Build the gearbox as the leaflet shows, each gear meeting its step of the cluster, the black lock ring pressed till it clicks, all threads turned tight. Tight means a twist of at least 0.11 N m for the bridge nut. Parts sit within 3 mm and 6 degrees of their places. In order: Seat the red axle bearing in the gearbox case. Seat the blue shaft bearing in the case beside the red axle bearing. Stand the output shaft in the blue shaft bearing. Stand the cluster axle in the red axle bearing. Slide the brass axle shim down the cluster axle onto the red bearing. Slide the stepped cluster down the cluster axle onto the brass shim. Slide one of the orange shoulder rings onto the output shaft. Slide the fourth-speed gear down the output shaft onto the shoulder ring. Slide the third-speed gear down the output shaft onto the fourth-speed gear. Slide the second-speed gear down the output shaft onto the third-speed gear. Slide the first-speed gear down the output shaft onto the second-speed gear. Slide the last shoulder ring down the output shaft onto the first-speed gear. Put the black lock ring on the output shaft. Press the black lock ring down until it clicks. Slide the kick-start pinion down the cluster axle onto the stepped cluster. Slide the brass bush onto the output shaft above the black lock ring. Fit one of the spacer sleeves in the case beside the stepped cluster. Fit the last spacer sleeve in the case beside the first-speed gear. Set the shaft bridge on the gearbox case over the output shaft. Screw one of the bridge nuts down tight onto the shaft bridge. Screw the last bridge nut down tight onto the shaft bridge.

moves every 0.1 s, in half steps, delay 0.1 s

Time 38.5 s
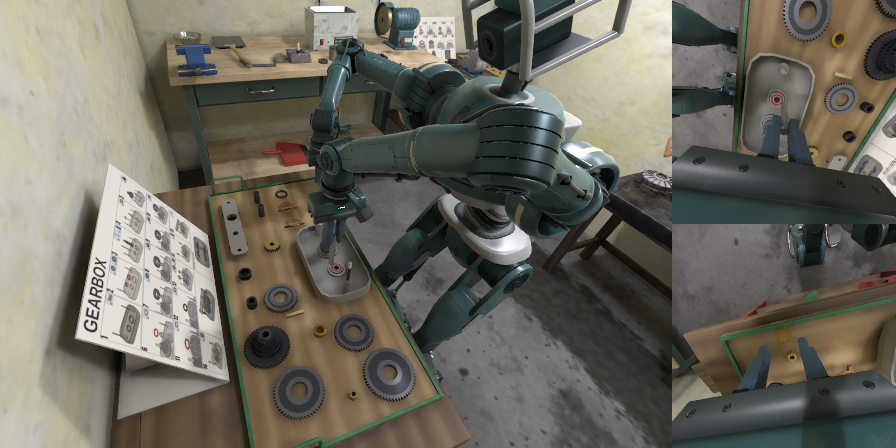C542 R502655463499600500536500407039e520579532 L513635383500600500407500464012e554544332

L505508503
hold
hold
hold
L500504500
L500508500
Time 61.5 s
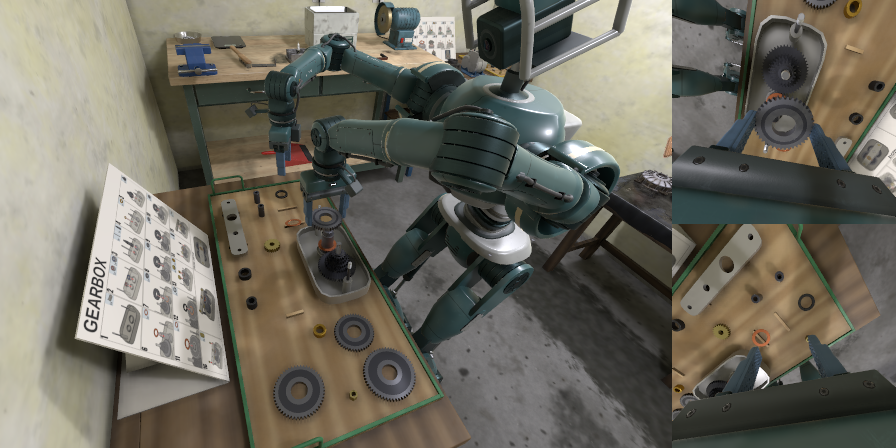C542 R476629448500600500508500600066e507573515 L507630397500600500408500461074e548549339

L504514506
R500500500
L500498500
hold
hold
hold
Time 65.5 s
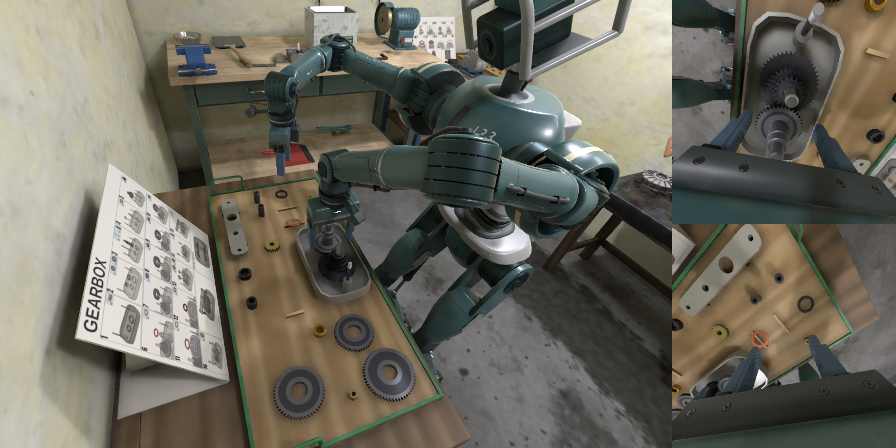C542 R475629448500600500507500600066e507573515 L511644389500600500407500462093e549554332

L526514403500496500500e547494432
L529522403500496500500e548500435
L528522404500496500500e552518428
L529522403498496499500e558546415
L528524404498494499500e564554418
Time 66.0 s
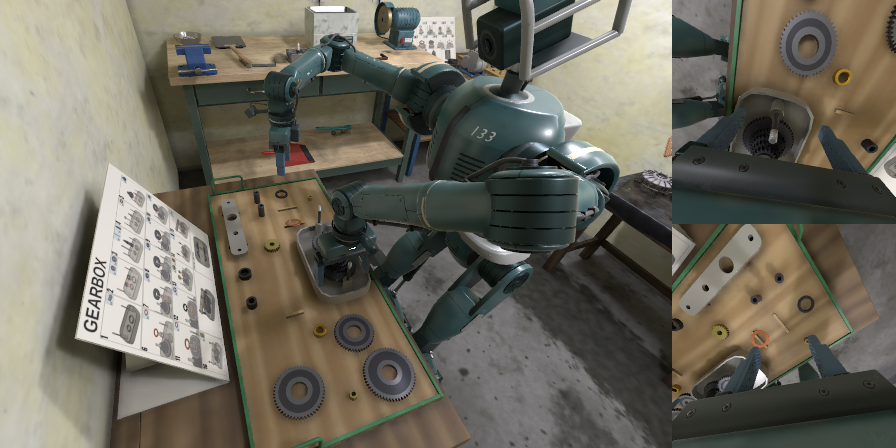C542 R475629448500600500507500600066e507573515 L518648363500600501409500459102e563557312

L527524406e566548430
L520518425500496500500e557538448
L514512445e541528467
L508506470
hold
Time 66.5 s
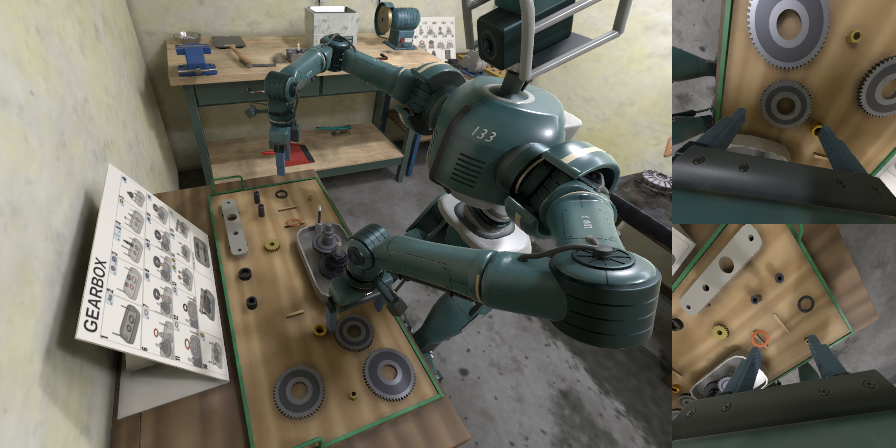C542 R475629448499600500507500600066e507573515 L524653343500600501410500456102e576566299

hold
hold
hold
hold
L500516500
L500532500
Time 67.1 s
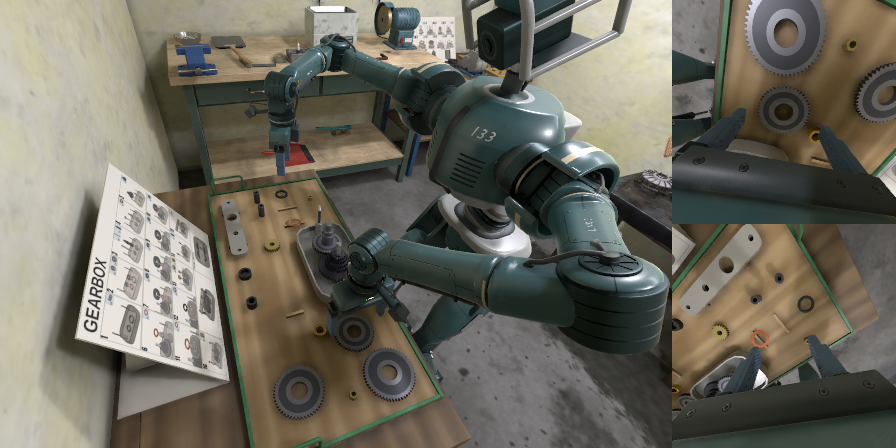C542 R475629448500600500507500600066e507573515 L524653343500600501410500456102e576566299

L500540500e489530499
L500538500e493538496
L500534500e495532497
L500526500500500500500
L500514500
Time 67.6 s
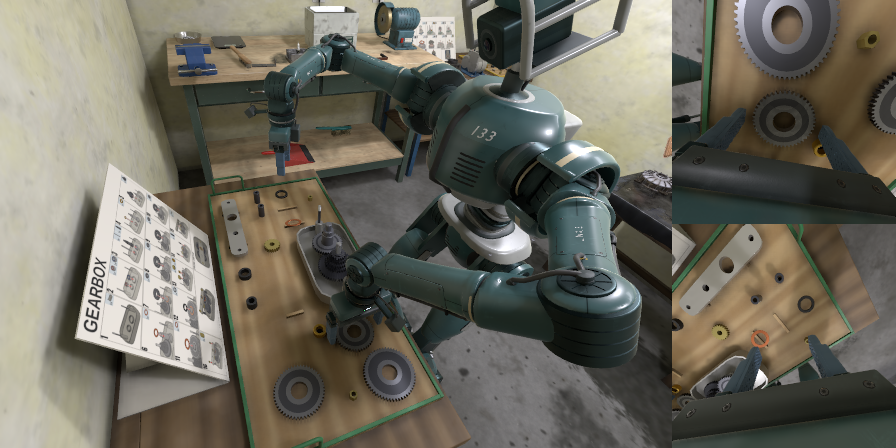C542 R475629448499600500507500600066e507573515 L524662343500600501410500456102e574573299

L500506500
hold
L500500500500500500460
L500500500500500500460
L500500500500500500460
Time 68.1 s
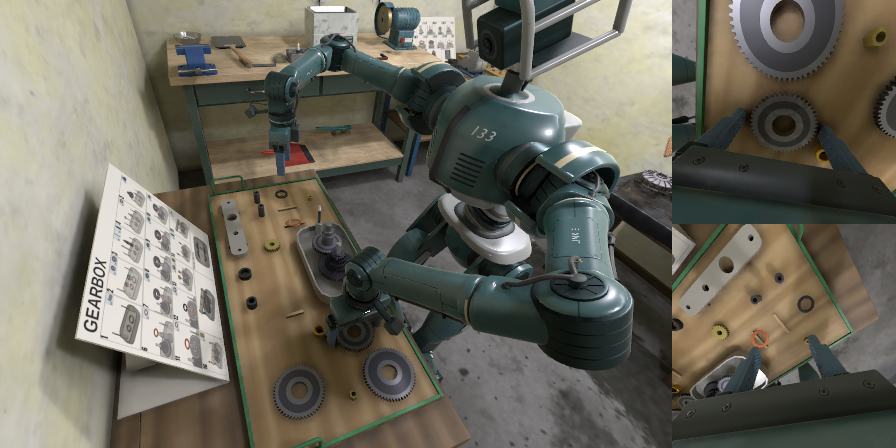C542 R475629448500600500507500600066e507573515 L524664343500600501410501456099e574574299

L500500500500500500460
L500500500500500500460
L500500500500500500490
L500500500500500500490
L500500500500500500490
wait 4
L500478500
L500452500
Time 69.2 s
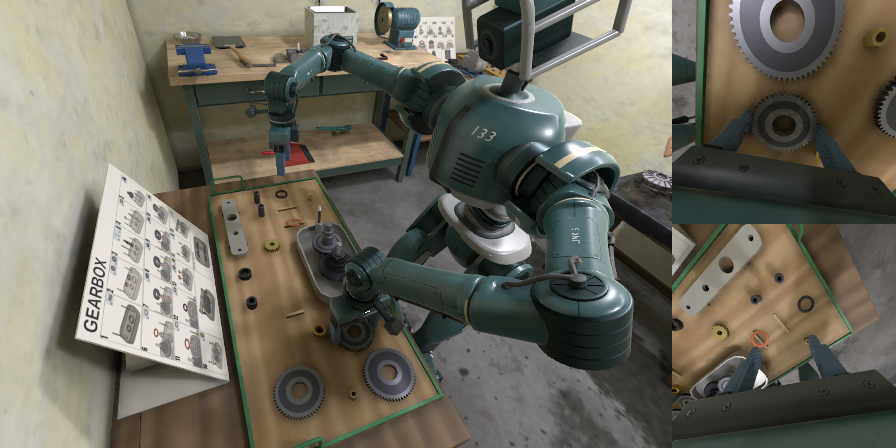C542 R475629448499600500507500600066e507573515 L524664343500600500410501456083e574574299

L498422499
L499402502
L496394513
L493398528e503452513
L487412549498502499500e480450526
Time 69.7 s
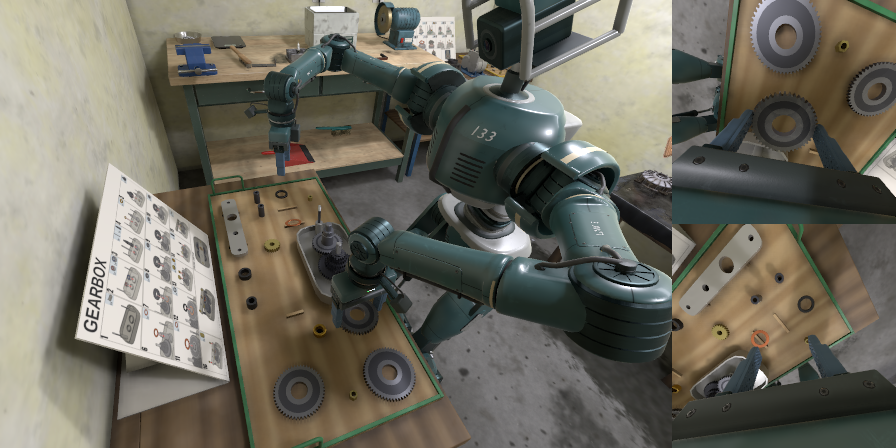C542 R475629448500600500507500600066e507573515 L524642345500600501410501456083e578563299

L479430568498504499500e459458538
L475456586500504500500e443470547
L472476596500504500500e434478556
L472490600500504500500e430486563
L472496600502504501500e433492567
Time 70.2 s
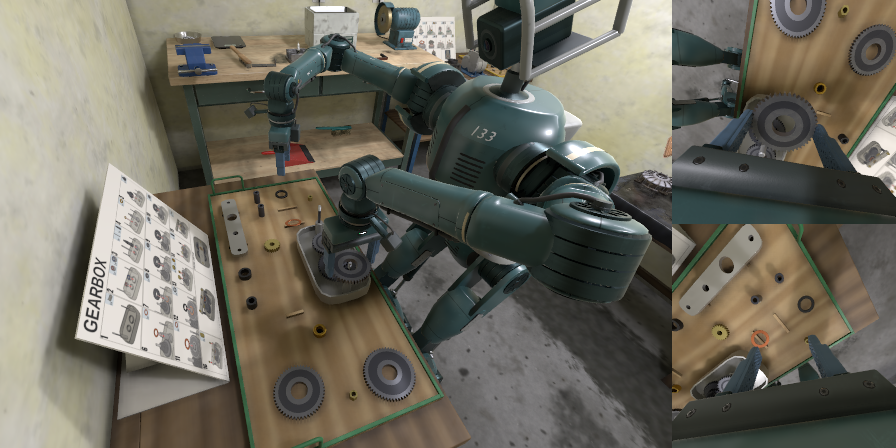C542 R475629448499600500507500600066e507573515 L518629363501600500409501459083e567556309

L472500600502506501500e437496572
L471502602e439500577
L474506597500504500500e444506577
L477510587500504500500e453508571
L481516564e466510555
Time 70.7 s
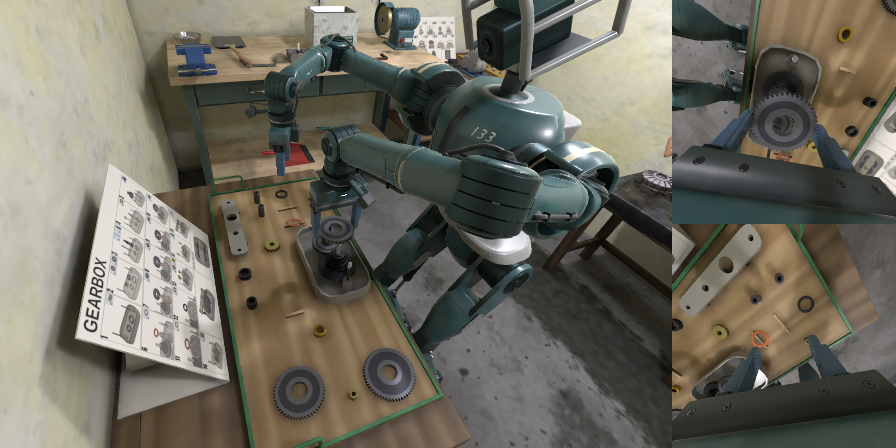C542 R475629448499600500507500600066e507573515 L511630389501600499407501462083e550556328

L488522541502502501500e479512534
L494514517
L498504504
hold
hold
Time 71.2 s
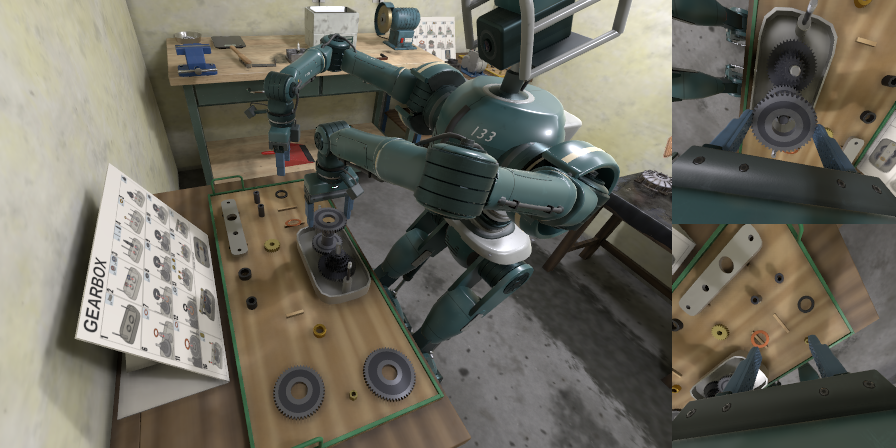C542 R475629448500600500507500600066e507573515 L508634399501600500407501464083e545558337

L500516500
L500534500
L500544500
L500540500
L500530500
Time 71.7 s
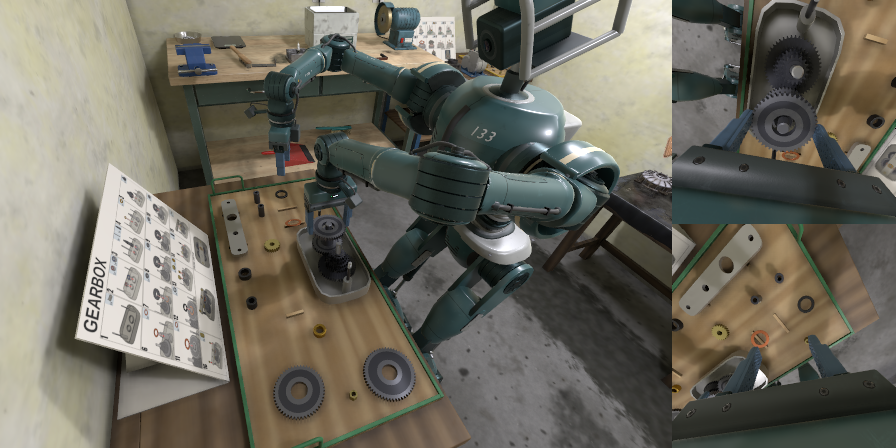C542 R475629448500600500507500600066e507573515 L508641399501600500407501464083e543561337

L500516500
L500508500
hold
hold
hold
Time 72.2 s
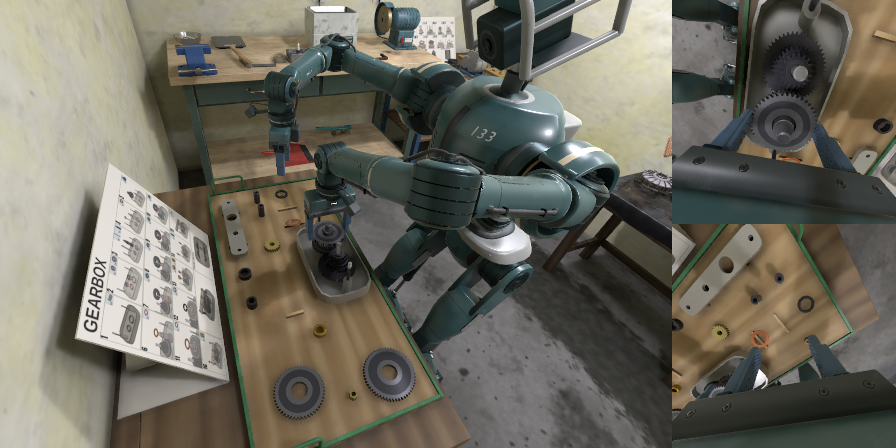C542 R475629448500600500507500600066e507573515 L508645399501600500407501464083e542564338

L501512498
L501526498499500502500
L500530500
L500524500
hold
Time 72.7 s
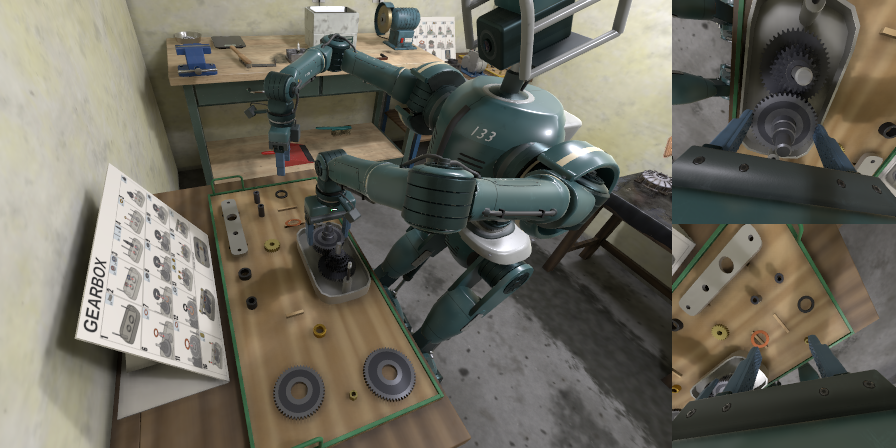C542 R475629448500600500507500600066e507573515 L508650399500600500407500464083e542566338

L500502500
L500498500
hold
L500500500500500500510
hold
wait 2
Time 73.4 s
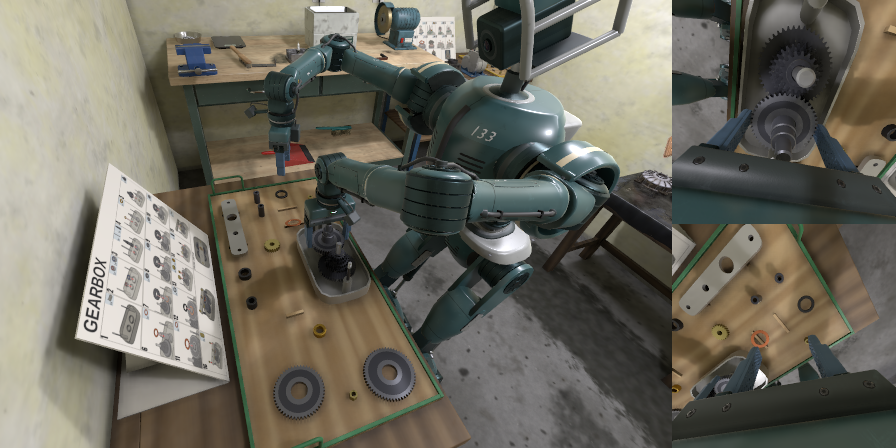C542 R475629448499600500507500600066e507573515 L508651399500600500407500464093e541567338

L500496500
L501478498
L500456491
L496436471
L494426450501500498517
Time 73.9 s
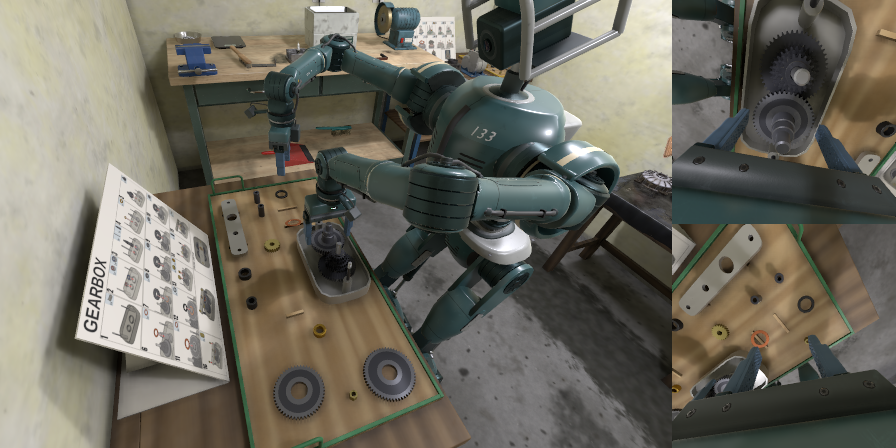C542 R475629448500600500507500600066e507573515 L508647398500600500407500464093e542565337

L490438426
L487456409
L487478400e543490441
L487490397
L486496394
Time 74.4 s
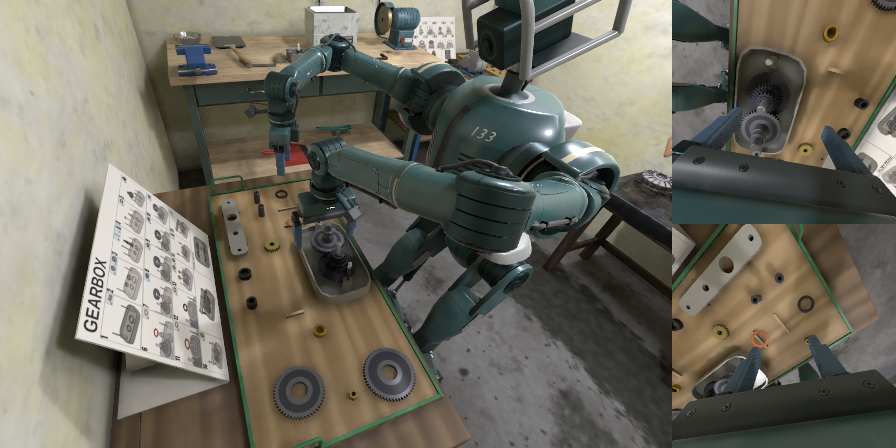C542 R475629448500600500507500600066e507573515 L505633379501600501407501464110e552559323

L485496392
L485498392
L486498394
L486498394
L486498394e532508471
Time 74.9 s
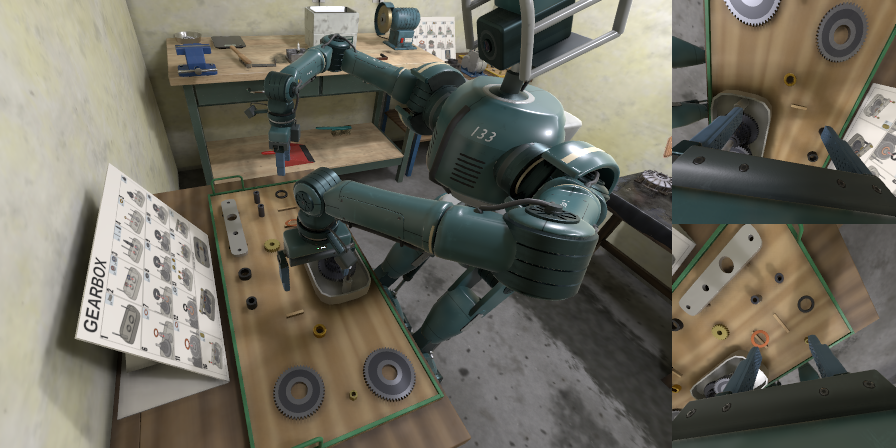C542 R475629448499600500507500600066e507573515 L502632351501600501407501464110e563562310

L486500394e528508476
L487506397e521514479
L487524400e513522484
L488544411
L490570430
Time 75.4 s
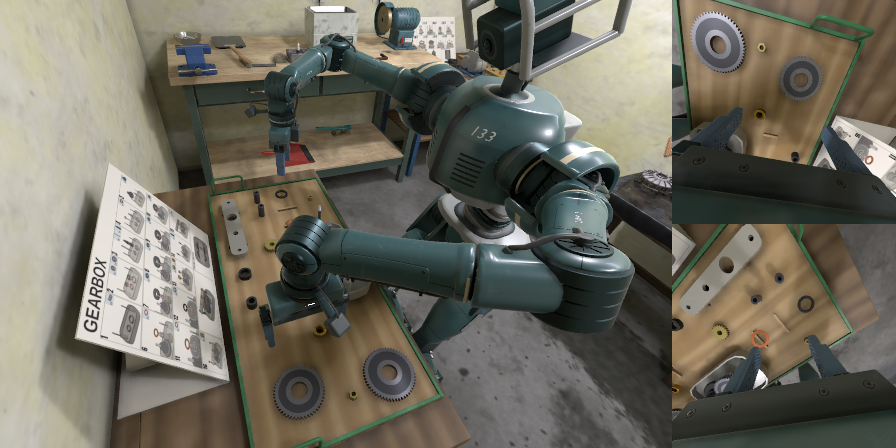C542 R475629448499600500507500600066e507573515 L498633323501600501407501464110e569566304

L492584453
L496578476
L499558493
L500532500
hold
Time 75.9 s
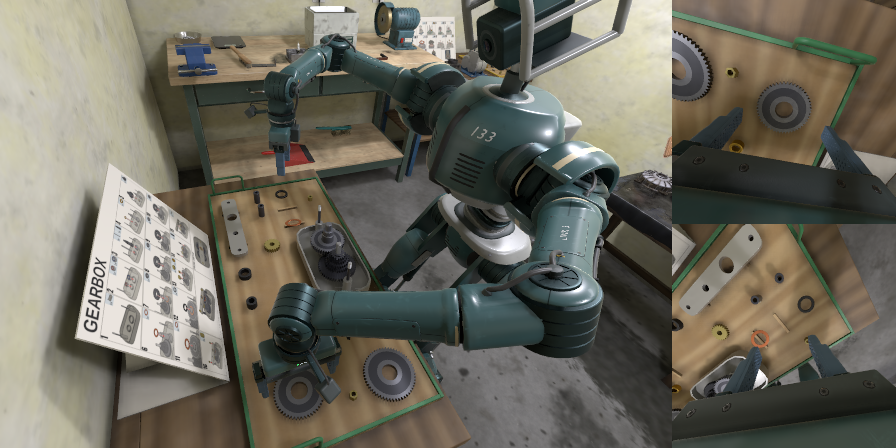C542 R475629448499600500507500600066e507573515 L496652312501600501407501464110e567576303

hold
hold
hold
L500516500
L500532500
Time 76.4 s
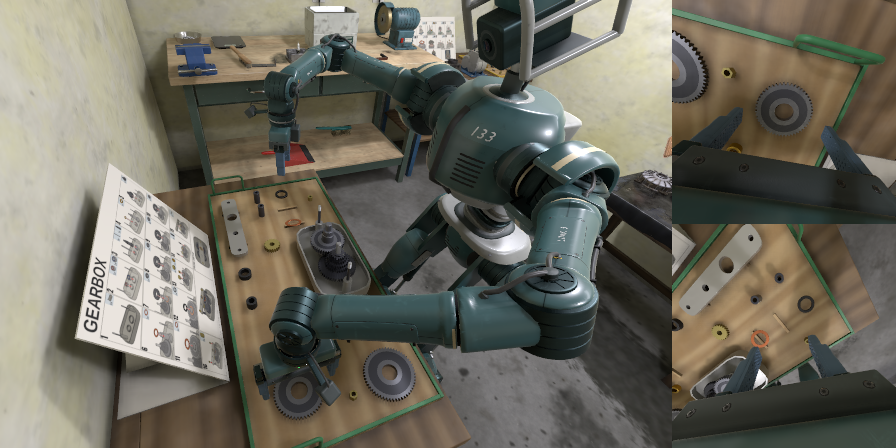C542 R475629448499600500507500600066e507573515 L496653312500600501407501464110e568576303

L500542500
L500540500
L500534500
L500526500
L500514500
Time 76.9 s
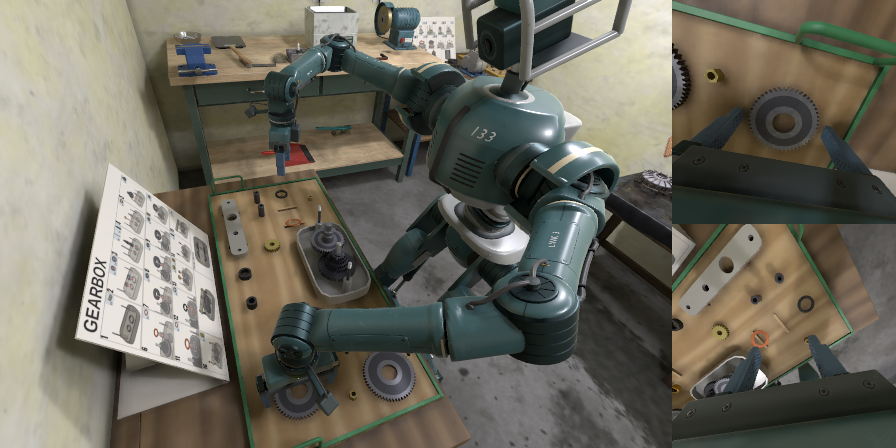C542 R475629448499600500507500600066e507573515 L496663312501600501407501464110e566581303

hold
hold
L500500500500500500460
L500500500500500500460
L500500500500500500460
L500500500500500500460
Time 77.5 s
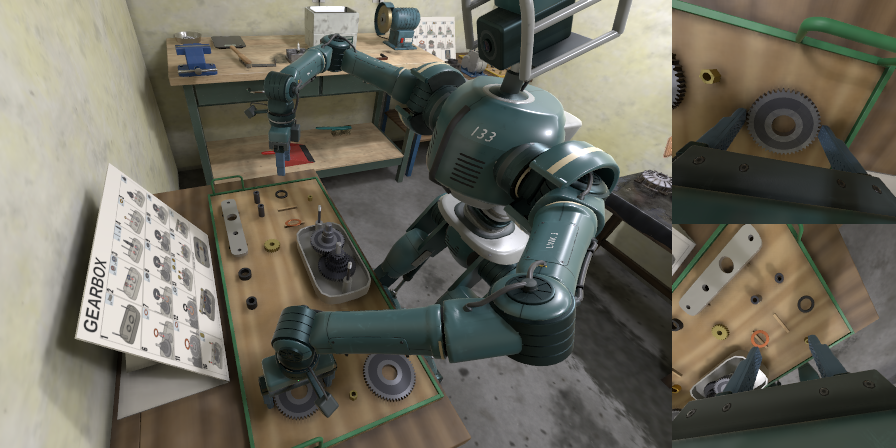C542 R475629448499600500507500600066e507573515 L496664312500600501407501464097e566582304

L500500500500500500460
L500500500500500500490
L500500500500500500490
L500500500500500500490
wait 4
L501476503
L500450509e505468498
L502420528
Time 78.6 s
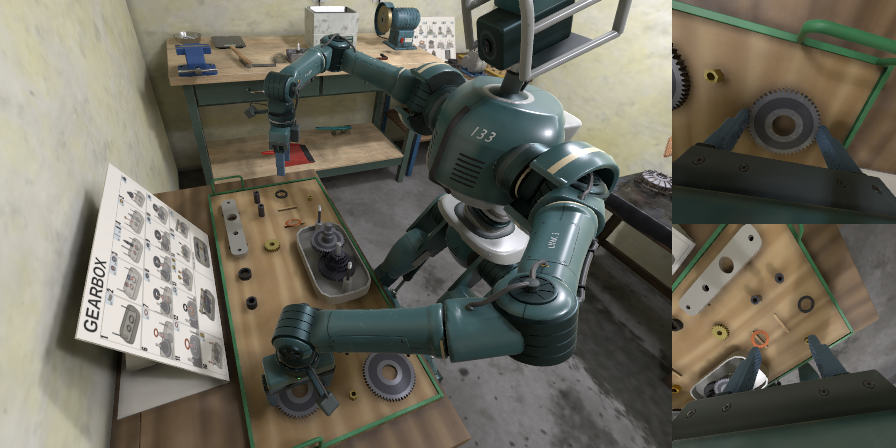C542 R475629448500600500507500600066e507573515 L496660313501600501407501464092e566579303

R502500501 L506406550
L510416574
L511434590
L513454600500500500500
L514462606e479470523
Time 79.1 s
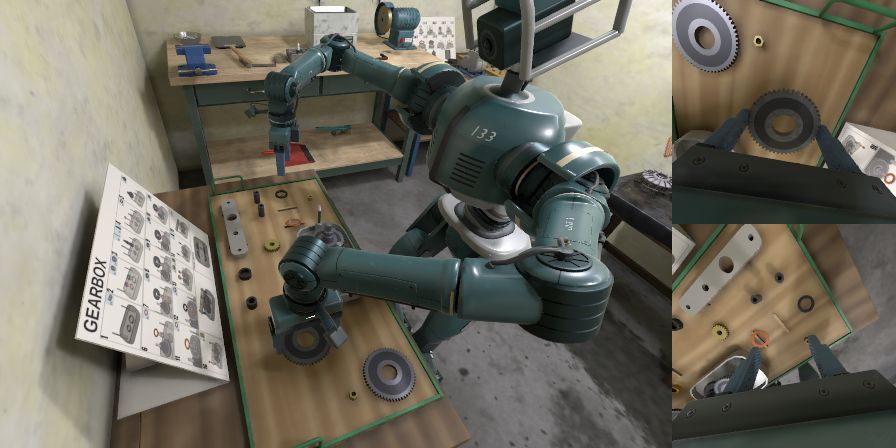C542 R475629448500600500507500600066e507573515 L499641333500600500407500464092e567568305

L515468608e474468530
L514470610e471468535
L515470613
L514470610
L513468607
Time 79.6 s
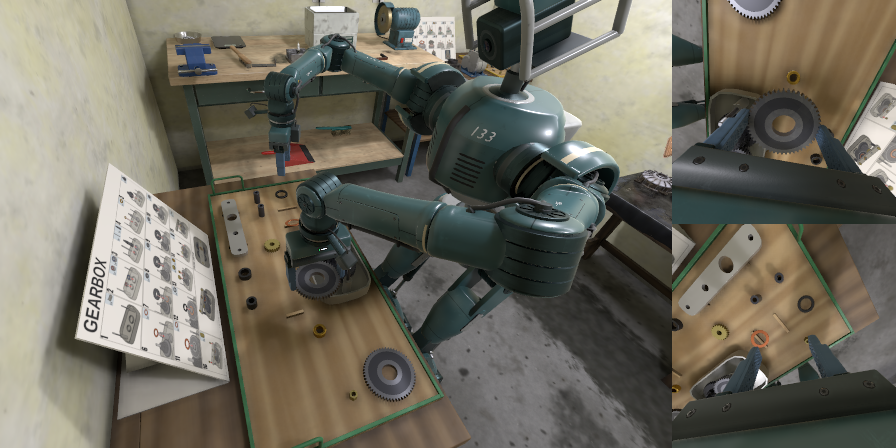C542 R475629448500600500507500600066e507573515 L503635359501600500407501464092e561562312

L515472608
L514472610
L515476608
L515486604e467482566
L513502589e469490563
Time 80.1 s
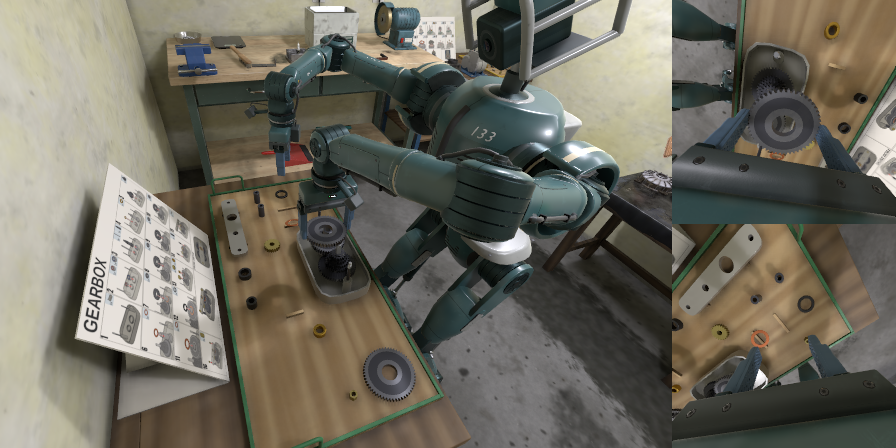C542 R475629448500600500507500600066e507573515 L507628387501600500407501464092e551557327

L507520562
L504530533
L503524513
hold
hold
